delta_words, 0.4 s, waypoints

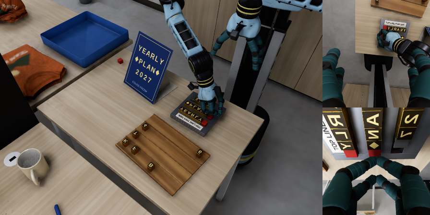R 209 774 666, 33 90 -27, 63 0 78, 0, tips 18 -5 131, 19 6 131, -19 5 131, -19 -6 131. L 223 475 633, 0 100 0, -85 0 53, 112, tips 19 66 131, 19 -66 131, -19 -66 131, -19 66 131. Base. Camera 836, 0 75 67, 100 0 0

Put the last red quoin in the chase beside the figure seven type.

R right 3 up 14 away 105 ccw 10 tipleft 1 open 32t500481500i500518500m500519500r500482500 L right 0 B500500500
